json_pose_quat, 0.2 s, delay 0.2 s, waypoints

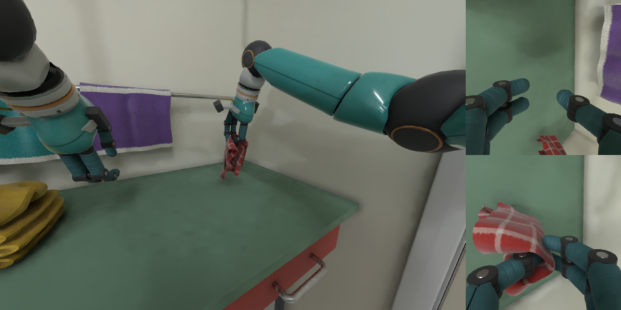R 691 -145 1012, 52 12 -84, 82 20 54, 0, tips 0 -6 142, 12 7 145, -12 8 145. L 547 142 1001, 71 1 -70, 70 3 71, 29, tips 0 23 145, 12 -23 147, -12 -23 147. Base. Head -14 14. Camera 199 -23 1088, 94 -24 -24, -24 -97 0
{"right": {"position": [0.691, -0.145, 1.012], "rotation": [0.176, 0.594, 0.754, 0.218], "gripper": 0.000, "thumb": [0.000, -0.006, 0.142], "index": [0.012, 0.007, 0.145], "middle": [-0.012, 0.008, 0.145]}, "left": {"position": [0.547, 0.142, 1.001], "rotation": [0.271, 0.640, 0.665, 0.272], "gripper": 0.029, "thumb": [0.000, 0.023, 0.145], "index": [0.012, -0.023, 0.147], "middle": [-0.012, -0.023, 0.147]}, "base": [0.000, 0.000, 0.000], "head": [-0.245, 0.244]}

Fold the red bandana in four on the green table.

{"right": {"position": [0.680, -0.148, 1.012], "rotation": [0.132, 0.609, 0.766, 0.160], "thumb": [0.000, 0.009, 0.134], "index": [0.012, -0.005, 0.139], "middle": [-0.012, -0.005, 0.139]}, "left": {"rotation": [0.269, 0.637, 0.670, 0.271], "gripper": 0.030, "thumb": [0.000, 0.024, 0.145], "middle": [-0.012, -0.023, 0.146]}, "base": [0.001, 0.000, 0.000], "head": [-0.239, 0.248]}
